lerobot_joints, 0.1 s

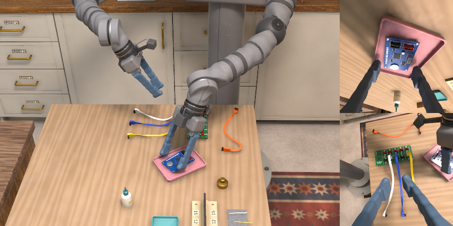R joints 66 45 -65 89 -109 97 -89, 557 -164 157, -8 52 -85, 99 15 0, 26. L joints 66 -5 -64 37 74 -68 17, 745 -72 38, 36 -29 -88, 63 78 0, 68. Camera 1806 174 1091, -76 -18 -63, -21 98 -3
{"right_j1.pos": 66.2, "right_j2.pos": 44.9, "right_j3.pos": -64.9, "right_j4.pos": 88.8, "right_j5.pos": -108.7, "right_j6.pos": 96.9, "right_j7.pos": -89.4, "right_grip.pos": 21, "left_j1.pos": 65.9, "left_j2.pos": -5.0, "left_j3.pos": -64.3, "left_j4.pos": 36.6, "left_j5.pos": 73.5, "left_j6.pos": -68.1, "left_j7.pos": 16.9, "left_grip.pos": 55}

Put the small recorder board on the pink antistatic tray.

{"right_j1.pos": 66.3, "right_j2.pos": 44.9, "right_j3.pos": -64.9, "right_j4.pos": 88.8, "right_j5.pos": -108.7, "right_j6.pos": 96.9, "right_j7.pos": -89.3, "right_grip.pos": 21, "left_j1.pos": 65.6, "left_j2.pos": 5.4, "left_j3.pos": -66.0, "left_j4.pos": 57.1, "left_j5.pos": 76.7, "left_j6.pos": -77.6, "left_j7.pos": 29.2, "left_grip.pos": 55}
